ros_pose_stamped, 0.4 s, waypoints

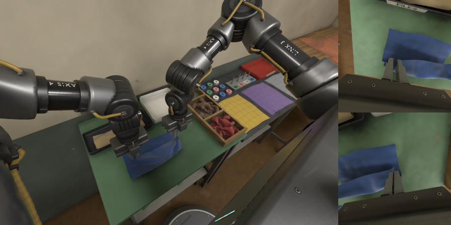R 423 -87 79, -1 0 -100, -7 -100 0, 2. L 434 102 91, -1 0 -100, -8 -100 0, 9. Base. Camera 162 175 615, 52 -43 -74, -60 -80 5
right_pose: {position: {x: 0.4235, y: -0.0871, z: 0.0792}, orientation: {x: 0.999, y: -0.036, z: -0.007, w: 0.002}}
right_gripper: {position: 0.0017}
left_pose: {position: {x: 0.4344, y: 0.1021, z: 0.0914}, orientation: {x: -0.999, y: 0.039, z: 0.004, w: 0.001}}
left_gripper: {position: 0.0093}
base: {forward: 0.0000, left: 0.0000, turn_left: 0.000}

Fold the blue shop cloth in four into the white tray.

right_pose: {position: {x: 0.4414, y: -0.0872, z: 0.0639}, orientation: {x: 0.999, y: -0.036, z: -0.017, w: 0.001}}
right_gripper: {position: 0.0031}
left_pose: {position: {x: 0.4589, y: 0.1022, z: 0.0718}, orientation: {x: -0.999, y: 0.039, z: 0.015, w: 0.000}}
left_gripper: {position: 0.0045}
